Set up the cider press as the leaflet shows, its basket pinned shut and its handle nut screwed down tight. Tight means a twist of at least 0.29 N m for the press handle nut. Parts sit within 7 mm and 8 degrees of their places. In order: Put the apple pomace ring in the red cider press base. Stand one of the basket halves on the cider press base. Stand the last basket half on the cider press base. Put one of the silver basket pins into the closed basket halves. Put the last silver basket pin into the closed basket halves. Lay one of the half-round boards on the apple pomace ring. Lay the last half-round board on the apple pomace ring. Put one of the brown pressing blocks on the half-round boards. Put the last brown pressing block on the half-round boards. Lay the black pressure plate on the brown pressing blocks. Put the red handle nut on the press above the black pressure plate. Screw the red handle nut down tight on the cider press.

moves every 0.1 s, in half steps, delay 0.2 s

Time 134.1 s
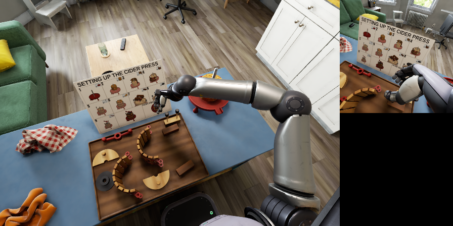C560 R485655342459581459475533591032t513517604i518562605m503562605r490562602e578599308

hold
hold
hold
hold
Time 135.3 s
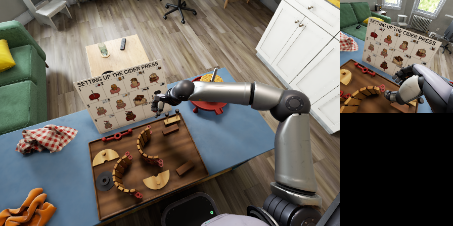C560 R478658334461582458463527589032t513517604i518562605m503562605r490562602e574600308

R414532404515460514500
R414534404513460515500
R414534404512460516500
R416534403510460517500
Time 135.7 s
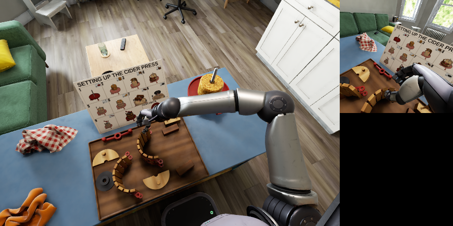C560 R462664316465583457439515578032t513517604i518562605m503562605r490562602e565602309

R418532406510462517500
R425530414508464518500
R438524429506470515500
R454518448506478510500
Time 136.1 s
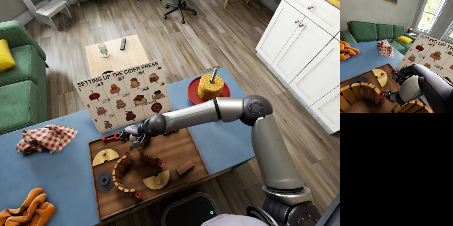C560 R448670300467582454422504562032t513517604i518562605m503562605r490562602e553607308

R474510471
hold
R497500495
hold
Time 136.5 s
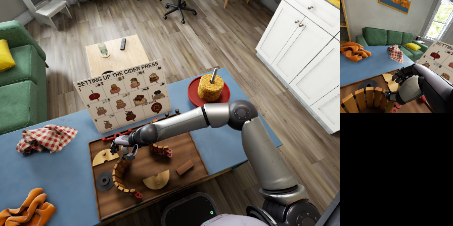C560 R444672295468582453418500557032t513517604i518562605m503562605r490562602e548610308

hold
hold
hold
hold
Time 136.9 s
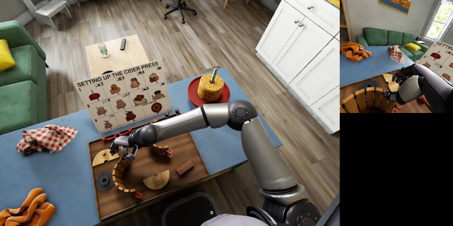C560 R444672295468582453418500557032t513517604i518562605m503562605r490562602e548610307

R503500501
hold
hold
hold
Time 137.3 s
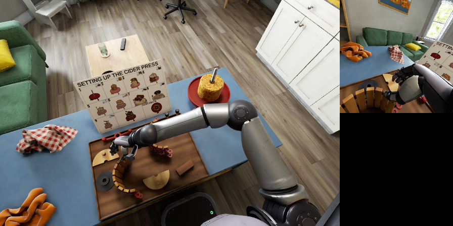C560 R444672295468582453418500557032t513517604i518562605m503562605r490562602e548610308

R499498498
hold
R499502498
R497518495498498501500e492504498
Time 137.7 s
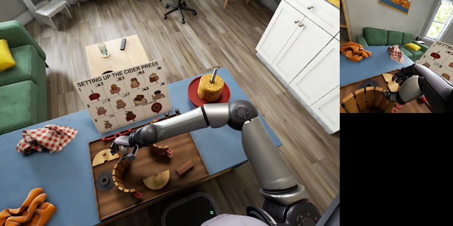C560 R444672295468582453418500557032t513517604i518562605m503562605r490562602e548610308

R494536490e485514497
R493550488e479518496
R494554490
R496550493
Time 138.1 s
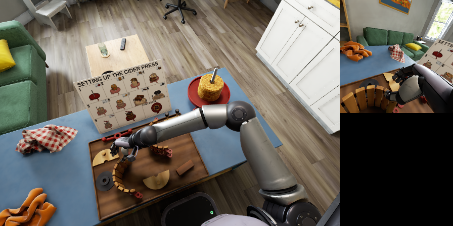C560 R443677294468582452417500556032t513517604i518562605m503562605r490562602e546612307

R498542497
R499528498
hold
hold
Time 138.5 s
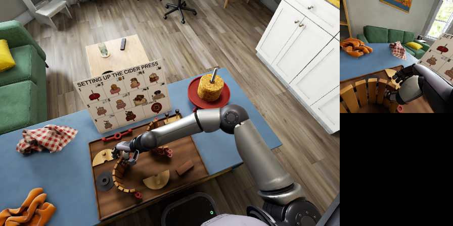C560 R443685293468582452417500556032t513517604i518562605m503562605r490562602e543616307

hold
hold
Rt500504500i500495500m500496500r500495500
hold
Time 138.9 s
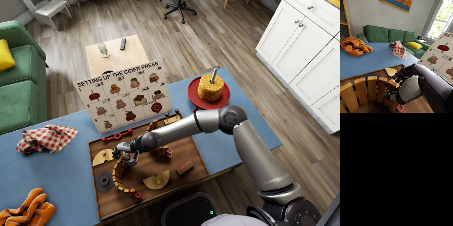C560 R443685294468582452417500556032t513517604i518562605m503562605r490562602e543616307

Rt500504500i500495500m500495500r500495500
Rt499504500i500494500m500495500r500495500
Rt499504500i500495500m500496500r500495500
Rt500504500i500494500m500495500r500495500
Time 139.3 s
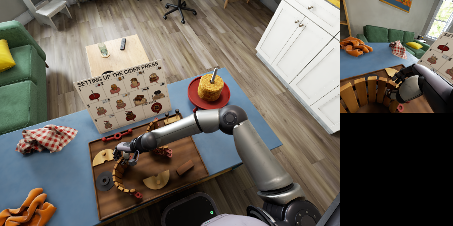C560 R443685294468582452417500556020t513523604i518554606m504556605r490555602e543616307

Rt500504500i500494500m500495500r500495500
Rt500504500i500494500m500495500r500495500
Rt500504500i500494500m500495500r500495500
Rt500504500i500494499m500495500r500495500
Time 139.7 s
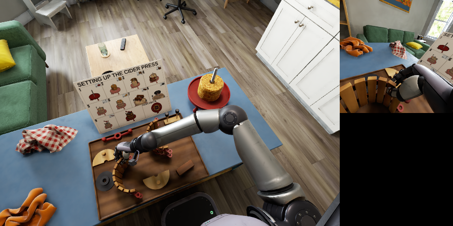C560 R443685294468582452417500556009t513527604i518548606m504550605r490549602e543616307

Rt500499500i500499499m500495500r500495500
Rt500502500i500496499m500500499r500494500
Rt501514495i499490496m500498498
Rt503526489i498485494m500496497r500496498
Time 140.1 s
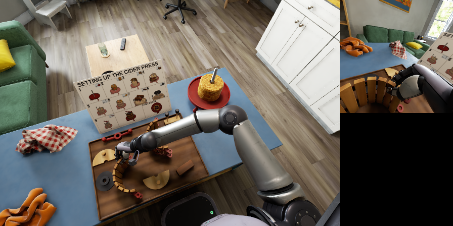C560 R443685294468582452417500556008t513526605i518547606m503547605r489544603e543616307

Rt504532484i498482491m500492496r501494497
Rm500494497r501493497
R499498498t504530485i501481491
R499486498m501495498
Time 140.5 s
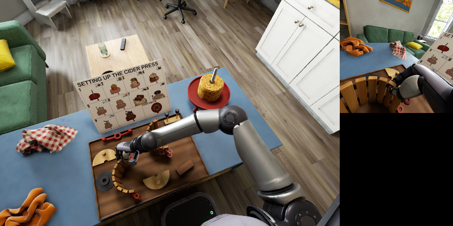C560 R443685294468582452417500556004t513529604i517545606m503545603r489543603e543616307

R501470497
R501454497
R501448497
R501448497
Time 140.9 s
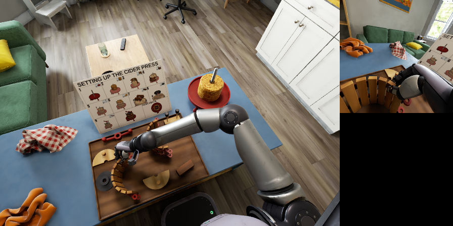C560 R443681294468582453417500556004t513528605i517545606m504545604r489542603e544614307

R501456497
R501472497
hold
R501494497
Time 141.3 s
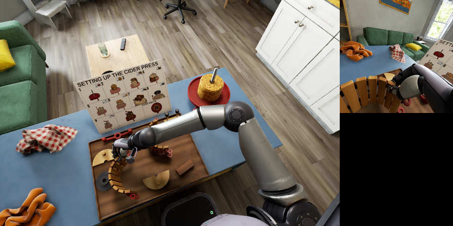C560 R443674294468582453417500556004t513528605i517545606m504544604r489542602e545610307

hold
hold
R501476497
R501450497t502531485r502494497
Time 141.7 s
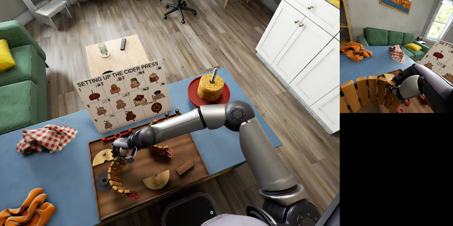C560 R443674294468582453417500556004t513528605i517545606m504544604r489542603e545610307

R501414497
R502390496
R503372498
R505366501
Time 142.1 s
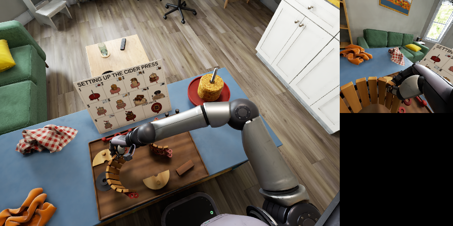C560 R443660294467582453417500556004t513528605i517545606m504545603r490542602e548606306

R515366510498504501500
R526370522498508501500i499482492m500496499r500495497
R547380537498516501500
R562394552498522501500e568452490
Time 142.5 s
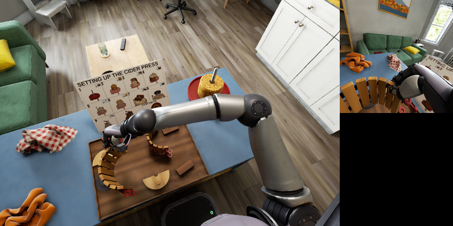C560 R445640296466582453419499558004t513528605i517545606m504545604r490542602e554599306

R577410564498526501500
R585426571498530501500
R591434577497530499500
R592436579497532499500
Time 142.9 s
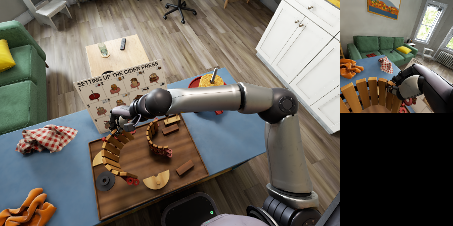C560 R456624306459581458428499569004t513528605i518545606m504544604r489542602e567591304

R592436579498532501500
R591438577500532500500
R591440577500532500500
R592442579500532500500
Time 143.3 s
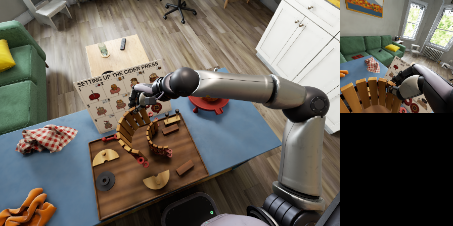C560 R474612322451581468444499583004t513528605i518545606m504544604r489542602e581589302

R593444580498534501500
R594448582498534501500
R596456581498534501500
R597464583500534500500
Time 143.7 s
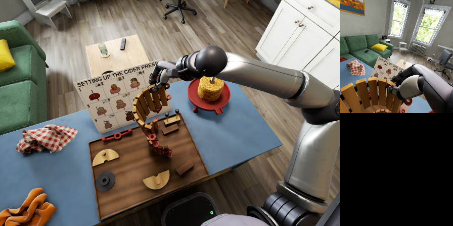C560 R488604335446581476459499591004t513528605i518545606m504544604r489542602e590588299

R598472584500536500500e540500481
R599478586501536502500
R599488586500536500500
R599496586500536500500
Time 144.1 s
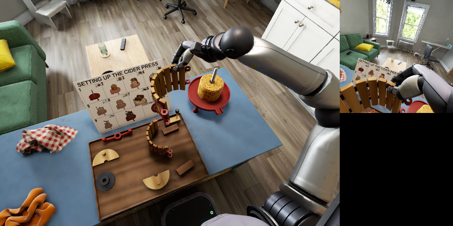C560 R505599351442580488479499598004t513528605i518545606m504544604r489542602e597588297

R598504584500536500500
R598510584501536502500
R597518583501536502500
R597524583501536502500
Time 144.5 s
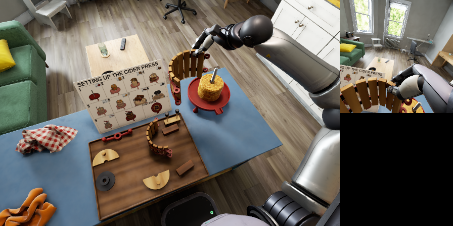C560 R522600367440580501500499600004t513528605i518545606m504544604r489542602e602591296

R595528584501536502500
R595530584501534502500
R595532584501534502500
R595532584501534502500
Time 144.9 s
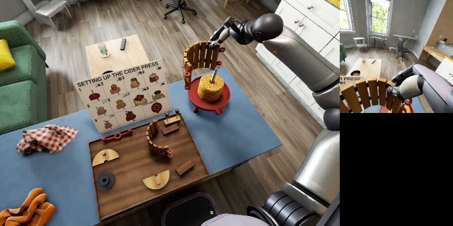C560 R540605384441580516523498597004t513528605i518545606m504544604r489542602e604594296

R594536582501536502500
R590542580501534502500
R580562569500530500500
R566580559500526500500
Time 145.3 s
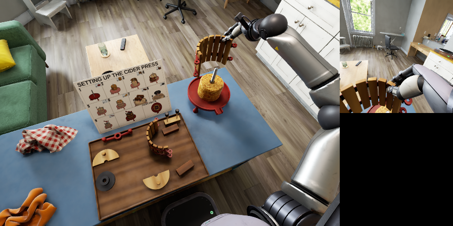C560 R557613399445579527543498590004t513528605i518545606m504544604r489542602e603597299

R545600538500518500500
R525606520501510502500
R510592506t502531484m500497498
R503566498501502502500
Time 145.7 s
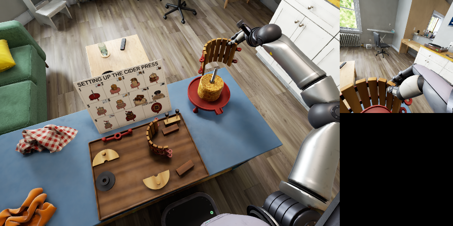C560 R564630407448579533551498586004t513528605i518545606m504544604r489542602e603602301

R500536496
R497514495
hold
hold
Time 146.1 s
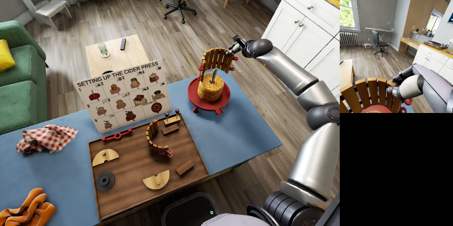C560 R565637407448579533552498585004t512528604i518545606m503545604r489543602e604605302

hold
hold
R500496496501500502500
R500498496
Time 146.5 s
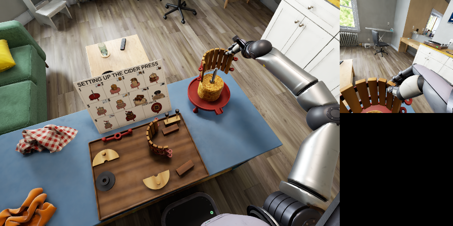C560 R565637407448579533552498585004t512528604i518545606m503545604r489543602e604605302

R500514496501504506500
R501532497503506510500
R501552497504506511500
R501562497
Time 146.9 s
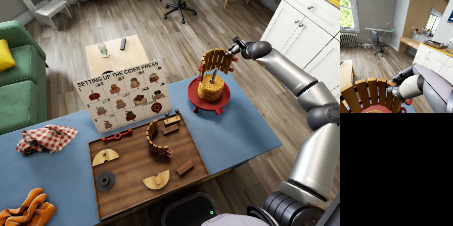C560 R565641407447577535554499584004t512528604i518545606m503545604r489543602e605606302

R498568497503502505500
R500572496m500498499r502493497
R500574496
R500572496
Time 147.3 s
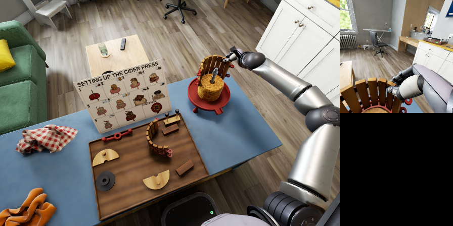C560 R565651407445575537555499584004t512528604i518545606m503545604r489543602e606610302

R499562494
R499550494
R499540491
R501532490
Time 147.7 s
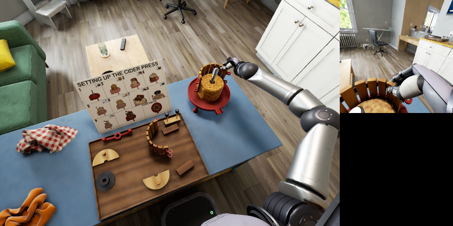C560 R565663407445575537555499584004t512528604i518545606m503545604r490543602e605613303

R500524493
R500518496
R498512497
hold
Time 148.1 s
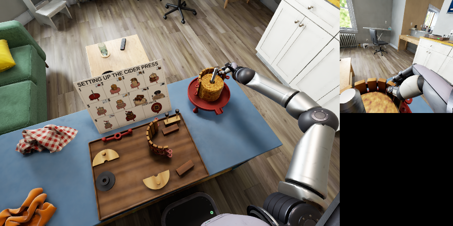C560 R565669406445575537555499584004t512529604i518545606m503545604r490543602e605615304

hold
hold
R500494496498504501500
R500490496498506501500
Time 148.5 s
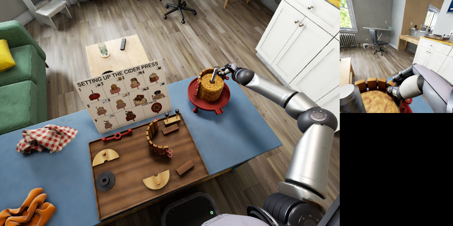C560 R565669406445575537555499584004t512529604i518545606m503545604r490543602e605615304

R500494496498506501500
R498500497501504502500
hold
R498502497500502500500
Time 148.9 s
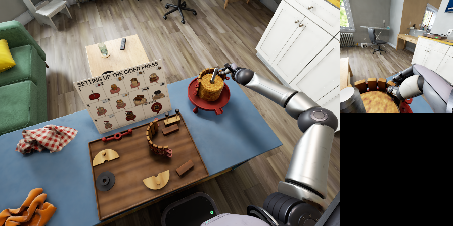C560 R565669406446575539558499582004t512529604i518545606m503545604r490543602e605615304

hold
hold
hold
Rt501516494i499491496m500499500r500496498
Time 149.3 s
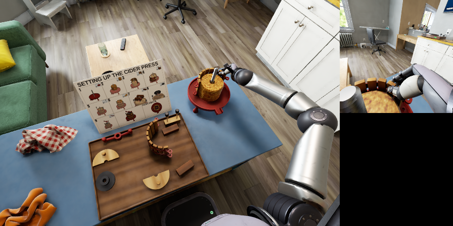C560 R565669406447575539558499581004t512529604i518545606m503545604r490543602e605615304

Rt500501500i500499500m500499500r500499500
Rt500499500i500502500m500502500r500502500
Rt500498500i500503500m500503500r500503500
Rt500497499i500505500m500504500r500504500
